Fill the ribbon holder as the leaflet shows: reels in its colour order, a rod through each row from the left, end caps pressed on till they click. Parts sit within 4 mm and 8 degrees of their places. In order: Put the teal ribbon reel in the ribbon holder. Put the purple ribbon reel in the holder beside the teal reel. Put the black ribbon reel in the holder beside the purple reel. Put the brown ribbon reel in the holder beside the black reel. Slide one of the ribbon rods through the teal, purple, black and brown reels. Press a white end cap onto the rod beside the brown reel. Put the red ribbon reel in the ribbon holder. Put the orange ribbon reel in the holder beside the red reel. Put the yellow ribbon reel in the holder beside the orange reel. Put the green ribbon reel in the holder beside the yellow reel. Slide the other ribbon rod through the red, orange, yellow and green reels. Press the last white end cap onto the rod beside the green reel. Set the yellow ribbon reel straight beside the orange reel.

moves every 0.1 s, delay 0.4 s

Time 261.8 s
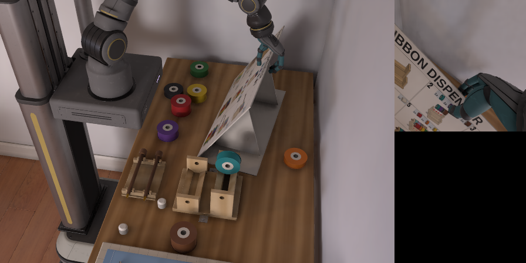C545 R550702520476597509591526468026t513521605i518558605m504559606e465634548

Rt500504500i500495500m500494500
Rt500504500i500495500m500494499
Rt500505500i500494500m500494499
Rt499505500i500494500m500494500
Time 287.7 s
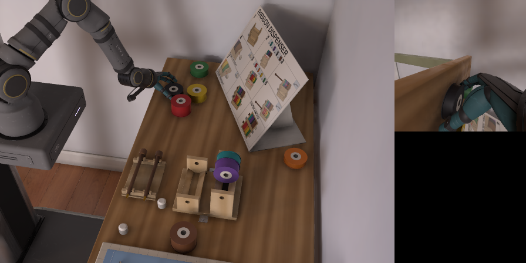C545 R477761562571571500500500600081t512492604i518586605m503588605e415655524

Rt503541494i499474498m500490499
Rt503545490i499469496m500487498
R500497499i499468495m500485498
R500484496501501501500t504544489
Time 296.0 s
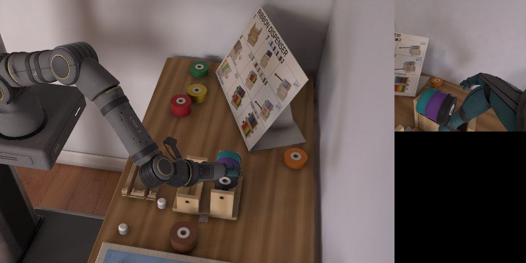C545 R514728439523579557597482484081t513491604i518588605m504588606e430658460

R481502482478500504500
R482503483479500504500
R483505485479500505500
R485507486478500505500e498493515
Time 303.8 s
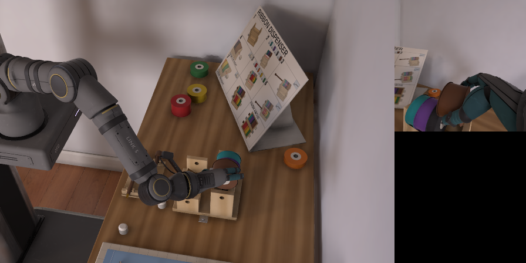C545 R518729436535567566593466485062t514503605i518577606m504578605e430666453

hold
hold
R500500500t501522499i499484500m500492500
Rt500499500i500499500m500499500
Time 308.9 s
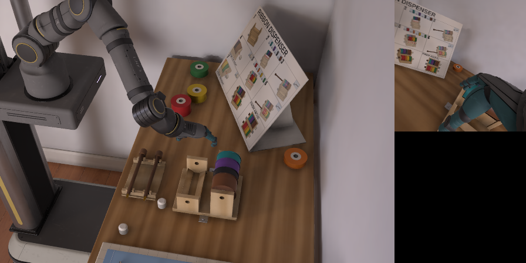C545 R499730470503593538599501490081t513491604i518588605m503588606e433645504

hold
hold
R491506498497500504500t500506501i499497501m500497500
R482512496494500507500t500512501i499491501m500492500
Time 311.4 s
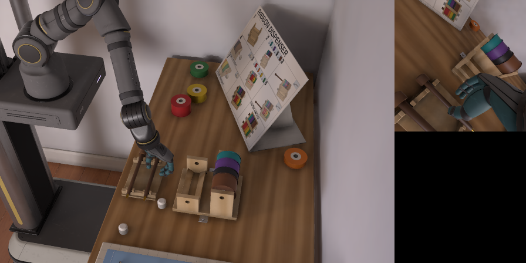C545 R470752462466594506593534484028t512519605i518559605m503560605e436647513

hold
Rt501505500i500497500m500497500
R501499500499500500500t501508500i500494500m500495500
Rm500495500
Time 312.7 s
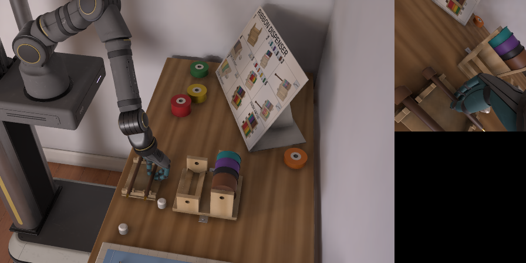C545 R468758462466594506593534484008t513529606i518550606m503550606e437649511

Rm500496499
R500497500
R501486501500500499500
R504474505500500498500
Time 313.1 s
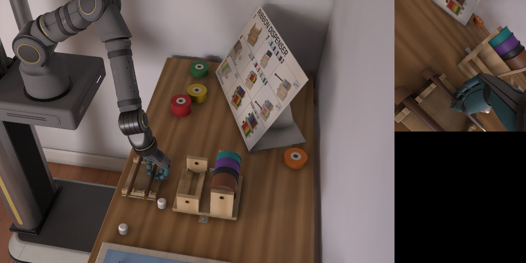C545 R468758462466594506593534484007t513530605i518549605m503550605e437649511

R514468516499500493500
R524470528498500488500
R532475537497500483500
R535479541497500481500
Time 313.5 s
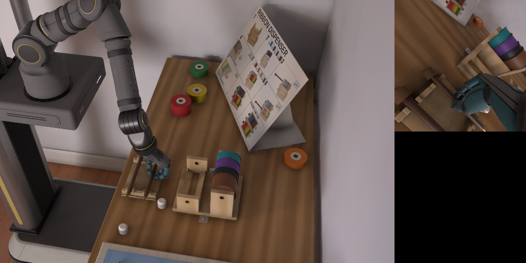C545 R468756462466594506593534484006t513531605i517549605m503550605e437648512

R536482541497500481500
R535482542497500481500
R535482542497500481500
R536482542497500481500
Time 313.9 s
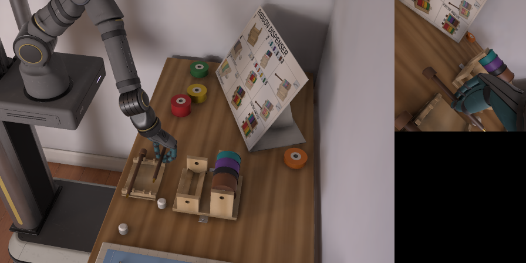C545 R476745471480598503596521483006t513531605i517549605m503550605e430639517

R539484538496500481500e505506537
R542487533496500482500e511514538
R548493519497500484500e519522529
R553500504498500488500e526528514
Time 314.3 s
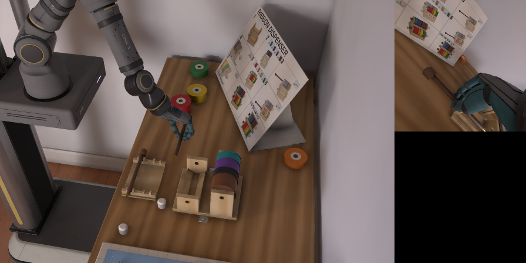C545 R490739487504600499598496483006t513531605i517549605m503550605e424633521

R554507488499501492500
R550511480500501495500
R537515479500500497500
R524516482500500498500
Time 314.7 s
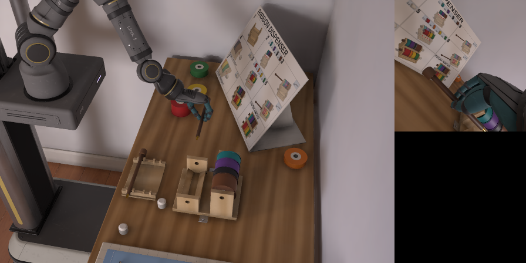C545 R506734499526597495595474484006t513531605i517549605m503550605e427637534

R512511489
hold
hold
R499500499
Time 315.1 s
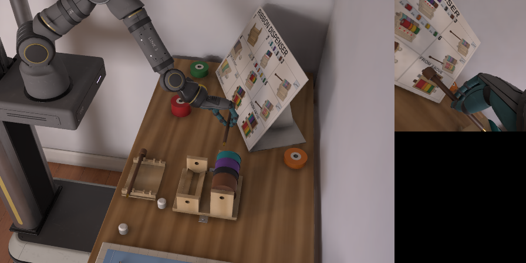C545 R524737494532594494593467484006t513531605i517549605m503550605e437648531

hold
R499500498
R498500494501499500500
R496500490
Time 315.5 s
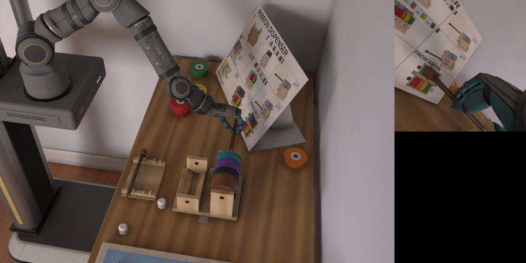C545 R528740492533594494593466484006t513531605i517549605m503550605e440652529

R496500487501499499500
R496500487
R498500489
R499500493
R499500496
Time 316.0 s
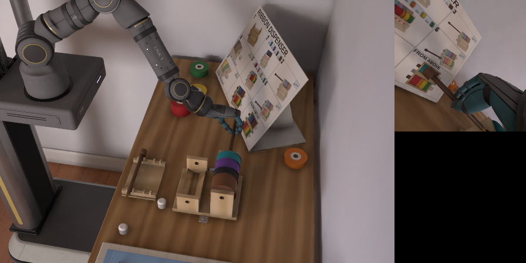C545 R527740490534594495593466484006t513531605i517549605m503550605e440652528

R499500498
hold
R500499499
R500499499
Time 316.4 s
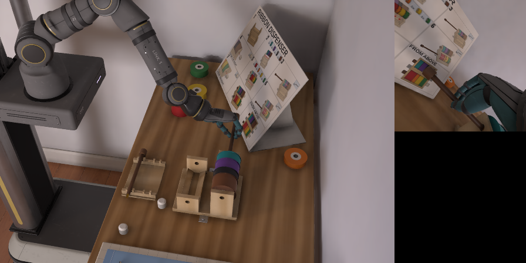C545 R526741486534594495593465484006t513531605i517549605m503550605e441652525

hold
Ri500492498m501496498
hold
hold
R499500493
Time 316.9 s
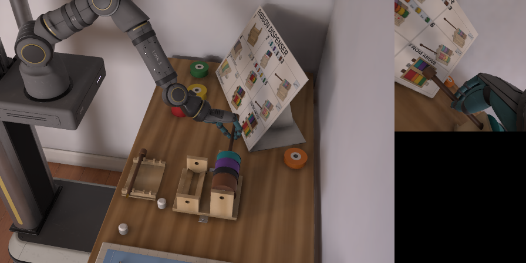C545 R526741486534594495593465485006t513531605i517549605m503550605e441652525

R497500486
R496500476e502503488
R495500470e503504485
R494500468e503505483
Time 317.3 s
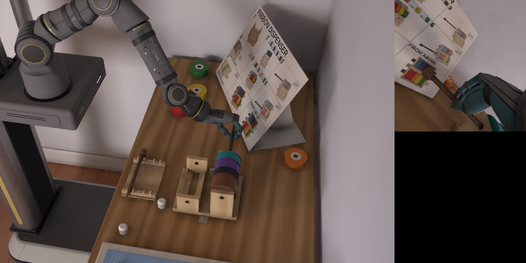C545 R526741486534594495593465484006t513531605i518549606m504550605e441652525

R494500471e501504484
R496499481
hold
hold
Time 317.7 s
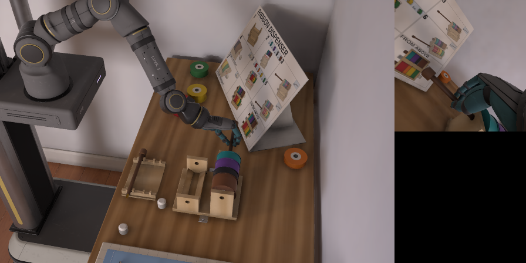C545 R524741477534594495593466485006t513531605i518549606m504550605e441653521

hold
R500500500t501509497i500494498
Rt500503499i500498499m500499499
Rt500499500i500501500m500501500
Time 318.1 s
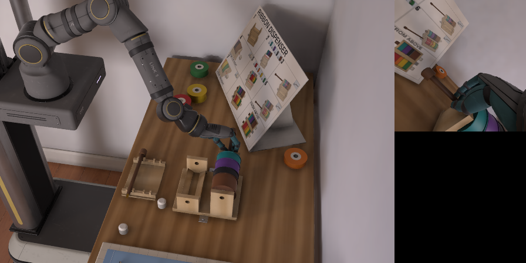C545 R523741471534594495593465484006t513531605i518549606m504550605e442654517

Rt500499500i500502500m500502500
Rt500499500i500502500m500502500
Rt500498500i500502500m500503500
Rt500494500i500505500m500505500
Rt500489500i500510500m500510500
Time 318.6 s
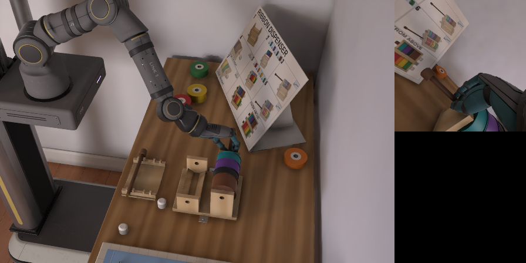C545 R523741471534594495593465484008t512529605i518550606m504551605e442654517

Rm500508500
Rm500504500
hold
hold
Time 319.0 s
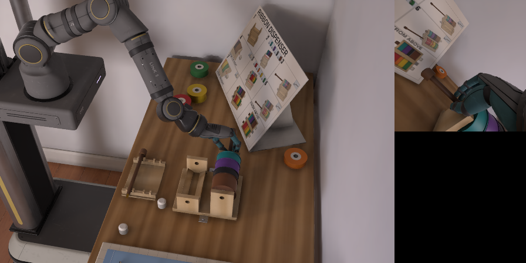C545 R523741471534594495593465484014t512527605i518553606m504554605e442654517

hold
hold
hold
Ri500499499
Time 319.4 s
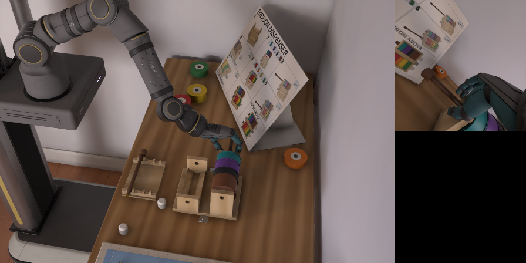C545 R523741471534594495593465484032t512517605i518562606m504561605e442654517

R501500502
R503500513499500501500
R506500526
R507500536498501501500
R508500540
R508500538
R506501531499500500500
R504500519
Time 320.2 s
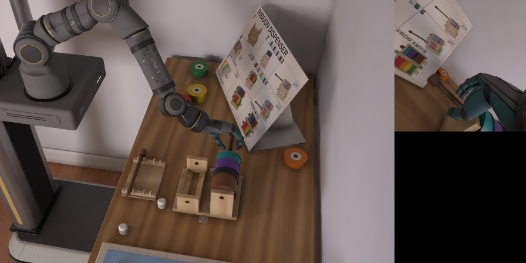C545 R524741477533594494593466485031t512517605i518561605m504561605e441654519

hold
hold
hold
hold
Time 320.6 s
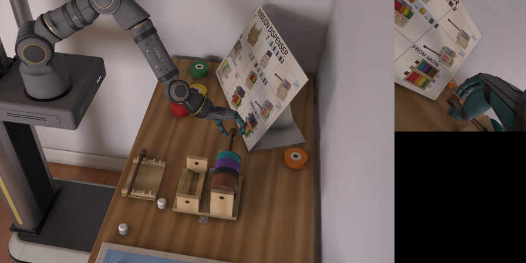C545 R527741490533594492593466485031t512517605i518561605m504561605e441653528

hold
R499501500499500501500t500507499i500496500m500495500
R498501500
R498501500m500495500
R499500499499500500500t500504500i500497500m500495500
Ri500497500m500495500
Rt500498500i500496500m500500499
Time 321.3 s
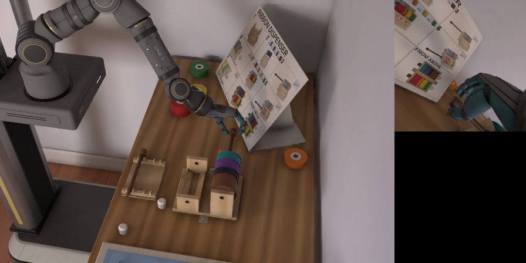C545 R527741491533594492593466485029t512518605i518560605m504560605e440653529

hold
Rt501505499i499500500m500498499
Rt501512497i500498499m500495499
Rt502517496i500494498m500494499
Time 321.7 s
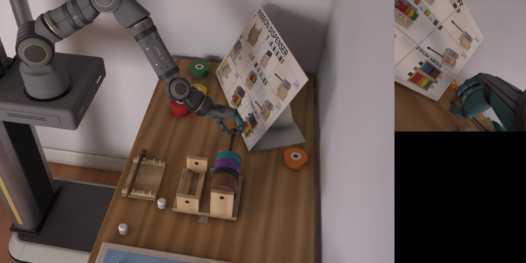C545 R527741491533594490593466485020t512523605i518556605m504555606e440653530

Ri500492497m500493498
Rt501514496
R500499499501500500500i499492498
R500498499503500499500
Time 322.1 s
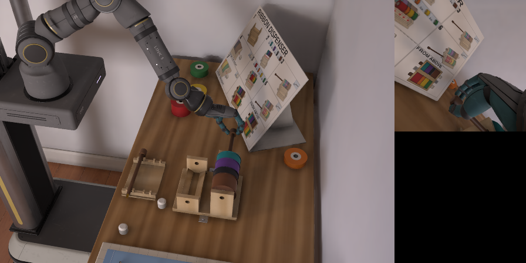C545 R527741491533594490593466485019t513524604i517555605m504555605e440653530

R500497498
R499497497503500499500e500499497
R498498491e501500495
R497499483502500500500e501500490
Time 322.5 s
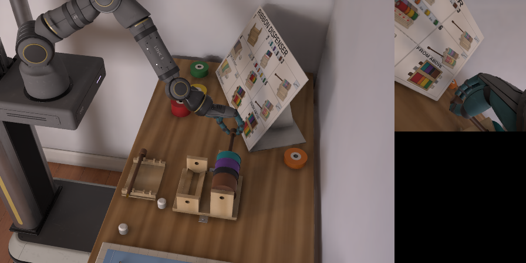C545 R527741491533594491593466485017t513525604i518554605m504554605e440653530

R496500474
R495500470
R495500470499501500500
R495501473
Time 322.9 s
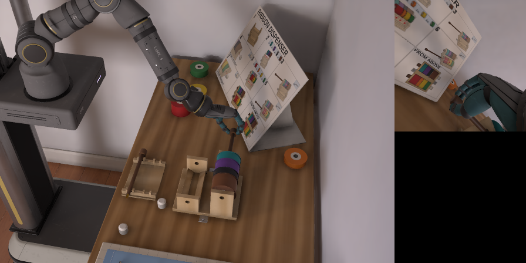C545 R527741490534594494593466484017t513525604i517554605m504554605e440652528

R496502477499500500500
R496501480499500500500
R498500486
R498500491
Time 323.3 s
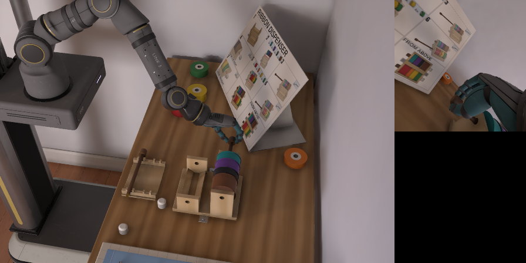C545 R525741480533594494593466484017t513525604i517554605m504554605e441653522

R499500496
R499500496
hold
Rt499513496m500492497
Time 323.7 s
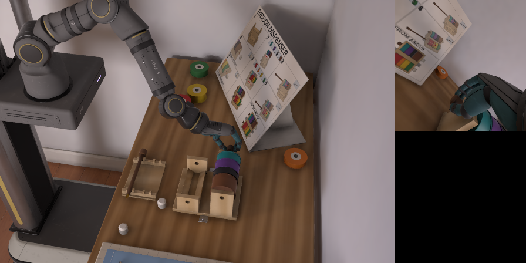C545 R524741472533594493593466484017t513525604i517554605m504554605e442654518

hold
hold
R500502500500501500500
R500502501500502500500
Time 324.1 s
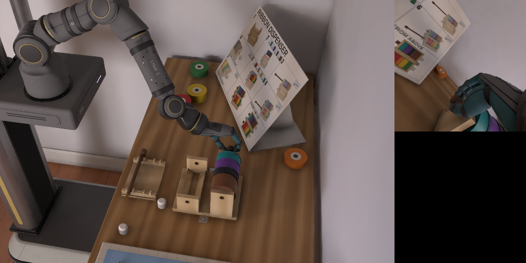C545 R524741472533594493593466484017t513525604i517554605m504554605e442654517

hold
R500501498
R500501497
R499501496
hold
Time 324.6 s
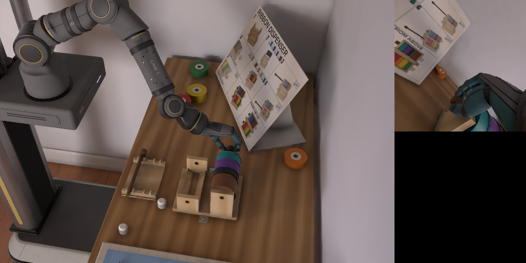C545 R524741472534594493592466483017t512525604i517554605m504554605e441654518

hold
hold
R499501499500499500500
R499501501500498500500
R499501502500498501500
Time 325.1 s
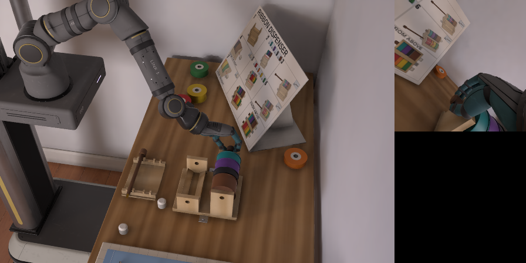C545 R524741472534594493592466483017t512525604i517554605m504554605e441654518

R500501501500498501500
R500501499
R499501498
R499501497
R499501496
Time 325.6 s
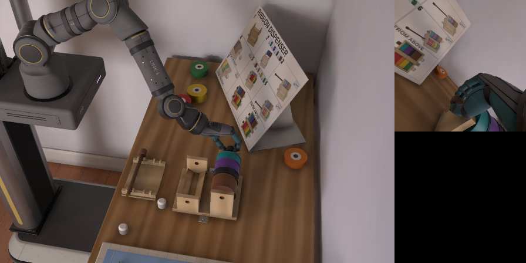C545 R523741472533594493593466485017t512525604i517554605m504554605e441654518

hold
R499501497500500500500
hold
hold
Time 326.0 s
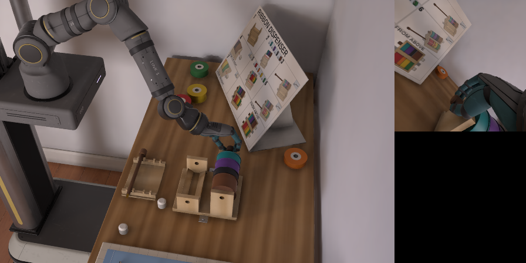C545 R523741472533594494593466486017t512525604i517554605m504554605e441654517

R500501500500501500500
R500500502500502500500
R500500501
R500500499
R500500497
R500500496
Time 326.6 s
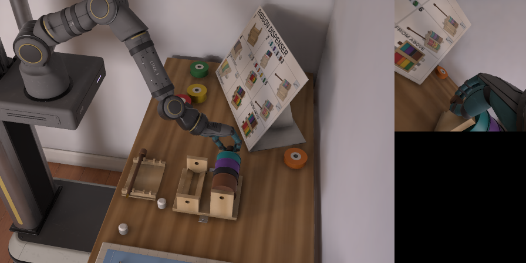C545 R523741472534594493593466486017t512525604i517554605m504554605e441654517

hold
hold
hold
Rt500510497i500494498m500494497
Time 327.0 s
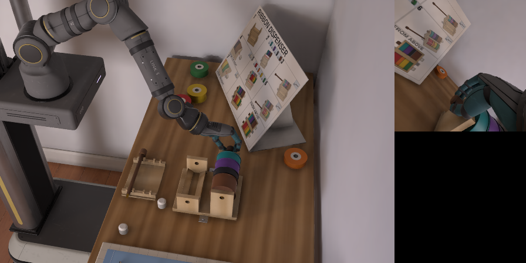C545 R523741472533594493593466485017t512525604i517554605m504554605e441654517

Rt500503499i500498499m500498499
Rt500499500i500501500m500501500
Rt500499500i500502500m500502500
Rt500499500i500502500m500502500
Rt500498500i500503500m500502500
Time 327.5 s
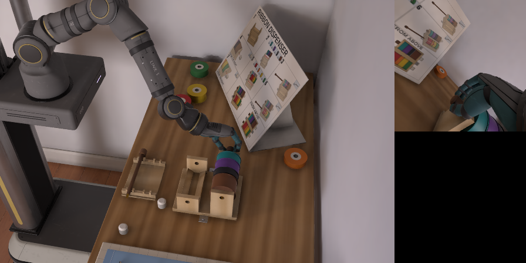C545 R523741471533594493593466485017t512524604i517554605m503554605e441654517

Rt500494500i500505500m500505500
Rm500505500
Rt501496500
hold
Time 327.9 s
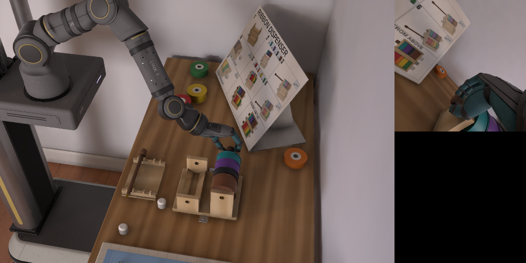C545 R523741471533594493593466485022t512523604i517557605m503557605e441654517

hold
hold
R500500501
R501500510501500500500
R502500519e500498513
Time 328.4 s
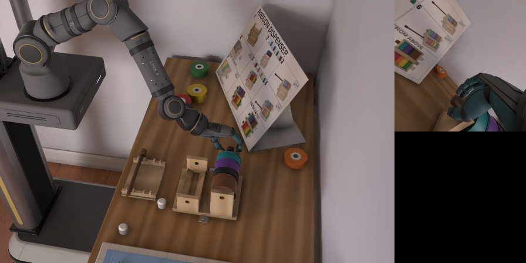C545 R524741471533594493593466485032t513517604i517561605m503562605e441654517

R495502521501500500500
R487504515
R486504503
R491503494
R496502489501500500500
